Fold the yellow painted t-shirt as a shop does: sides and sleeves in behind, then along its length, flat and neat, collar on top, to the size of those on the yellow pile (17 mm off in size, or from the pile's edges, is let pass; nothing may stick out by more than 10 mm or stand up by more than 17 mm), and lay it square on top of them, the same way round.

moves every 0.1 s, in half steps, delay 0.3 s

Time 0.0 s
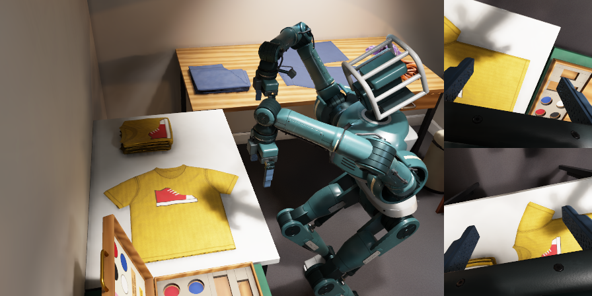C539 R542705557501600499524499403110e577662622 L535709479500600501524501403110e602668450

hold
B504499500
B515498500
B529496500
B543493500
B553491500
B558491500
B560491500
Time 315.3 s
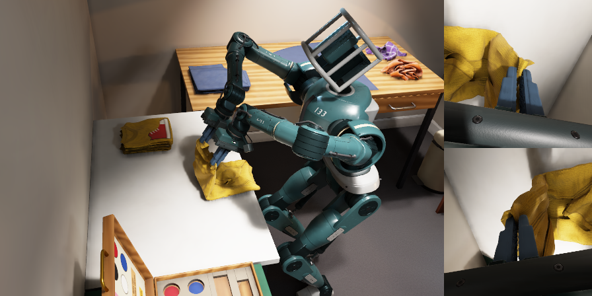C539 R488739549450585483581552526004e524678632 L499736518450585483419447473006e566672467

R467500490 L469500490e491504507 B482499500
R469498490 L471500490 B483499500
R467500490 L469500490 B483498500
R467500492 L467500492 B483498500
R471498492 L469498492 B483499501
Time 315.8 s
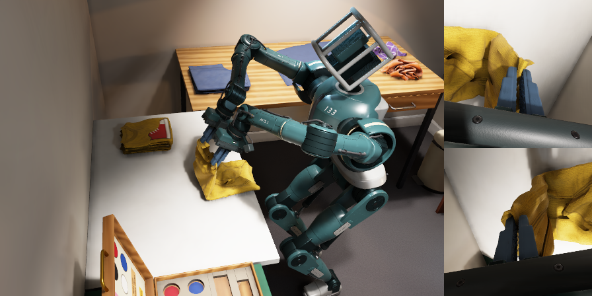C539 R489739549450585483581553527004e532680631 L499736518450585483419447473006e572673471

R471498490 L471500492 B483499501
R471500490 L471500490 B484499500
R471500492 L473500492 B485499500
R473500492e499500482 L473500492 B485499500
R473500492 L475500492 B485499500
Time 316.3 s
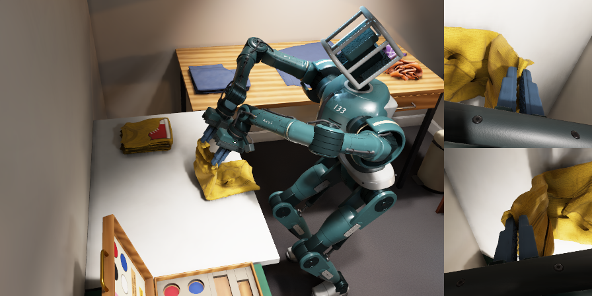C539 R489739549450585483581553527004e539683630 L500737518450585483419447473006e578676475

R475498492 L475498492 B486499500
R475500492 L474500494 B487499500
R475500492 L475502492498500500500 B487499500
R476500494 L479500492e493502512 B487499500
R478500494 L480498493e493500512 B488499500
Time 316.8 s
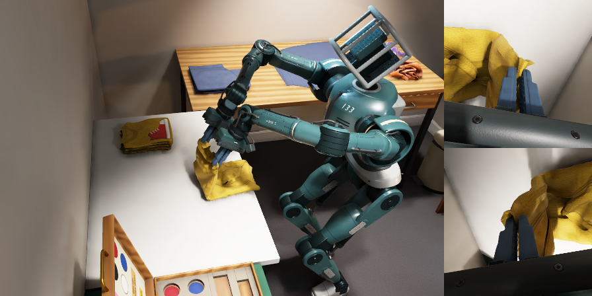C539 R490739549450585483581553527004e546684627 L500736518450585483419447473006e583679480

R480500495 L480498495 B489499500
R480500495 L480502495 B490499500
R482500495 L480500495 B490499500
R484500495 L482500495 B491499500
R486500495 L486500497 B492500501
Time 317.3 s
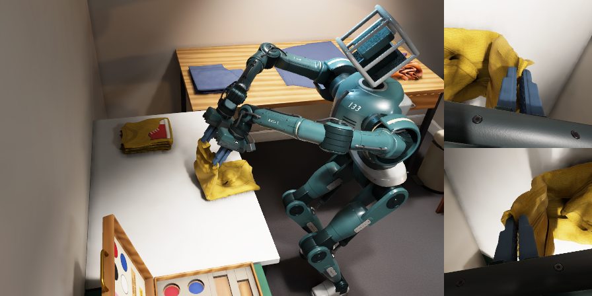C539 R490739549450585483581553527004e551686626 L500736518450585482419447473006e587680484

R486500495 L488500497 B493500501
R486500495 L488500495 B493500500
R488500497 L490500495 B494499500
R492500499 L490500497 B495499500
R494500498 L492500497 B496500500
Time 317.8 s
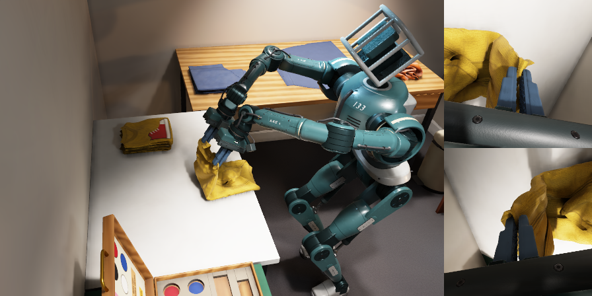C539 R490739549450585483581553527004e555688624 L501736518450585482419447473006e590682487

R494500498 L494500500
R496500498 B498500500
hold
L500500500
hold
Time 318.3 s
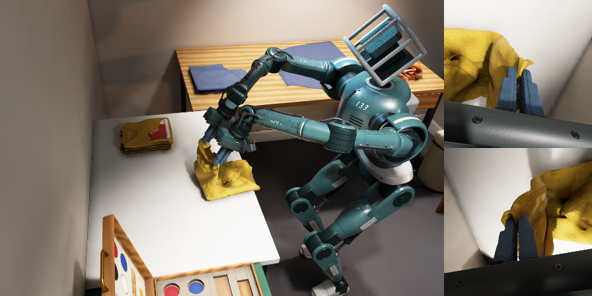C539 R490739549450585483580553527004e557689623 L501736518450585483419447473006e591682488

hold
R506500502500500502500 L506500502500500502500
R514498505 L514502505500500504500
R519500507500500504500 L519502507500500504500
R521502510500500506500 L521502508500500506500
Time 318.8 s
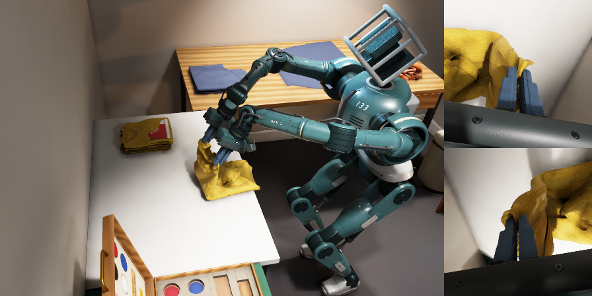C539 R490739549450585483580553527004e557689623 L501736518450585482420447473006e591682488

R525504510498500506500 L523504508497500508500
R529504510498500506500 L527506512497500508500
R533508513497500508500 L531506512497500508500
R533510513495500510500 L533508513497500510500
R535512513495500512500 L535512513497500510500
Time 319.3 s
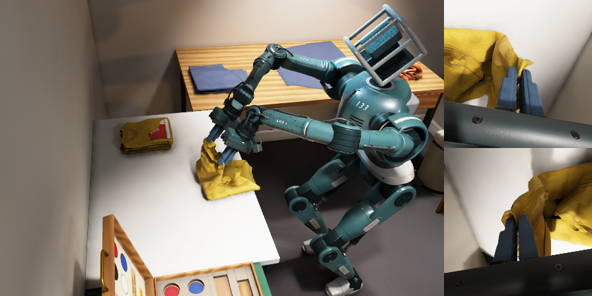C539 R496739551446582482578557526004e557686630 L507737520446582481422442474006e594680484

R535512513497500512500e506488527 L535514513497500512500e511486493
R535516513497500512500e504492522 L533514513495500512500
R535518513495500512500e502500522 L535516513495500514500
R533524513495500514500e500506520 L535522513495500516500
R533528513495500516500e499510516 L533528513495500516500
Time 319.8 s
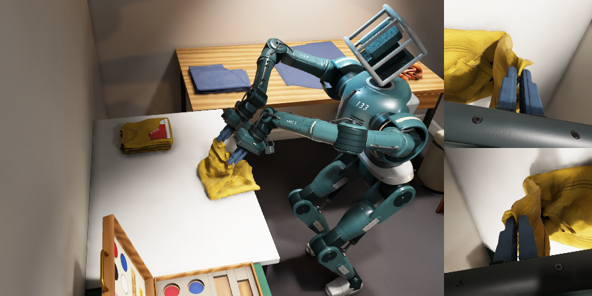C539 R506743555437575479571566524004e558684638 L516740524437575479429434476006e597677482

R533532513495500518500e497516512 L533532513493500516500
R531536510495500518500 L531536510493500517500
R527538510495500516500 L527536510495502518500
R525538510495500516500 L525536510495502516500
R521536508495500516500 L521534510495500516500
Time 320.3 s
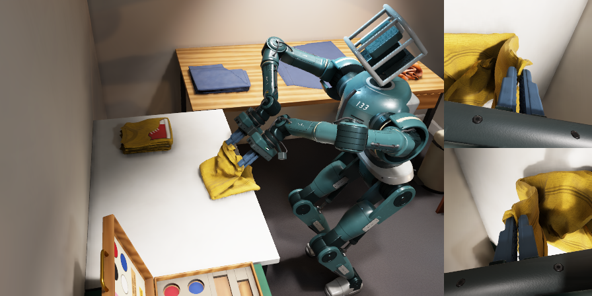C539 R514749558428565476561576521004e558688642 L525747527428565475439424479006e596678483

R517534507495500514500 L519534507495500516500
R516534505495500514500 L517534507495500514490
R514534505495500514500e495530490 L514532507495500512500
R512534505497500512500 L512532505497500512500e483538509
R510530505497500510500 L510530505497500512500e486548499
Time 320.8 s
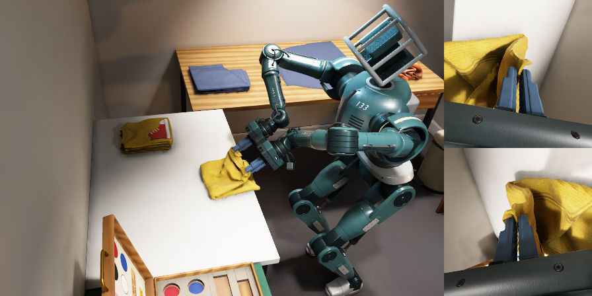C539 R520759561420553473550585517004e556697642 L531757529419552473450415483006e591686486

R508526503497500508500 L508526505497500510500e488550499
R506526502497500508500 L506524504497500508500e492544497
R504518502497500508500 L506518502498502506500e496534498
R504516502 L504516500498500504500e498530494
L502508500
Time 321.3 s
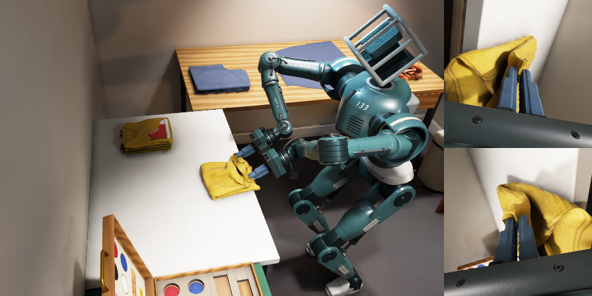C539 R523767562415544471541590514004e554704639 L533765531415544471459410486006e587697487

R500502500 L500502500500500502500
hold
hold
hold
R502500500498502504500 L504500502498500502500
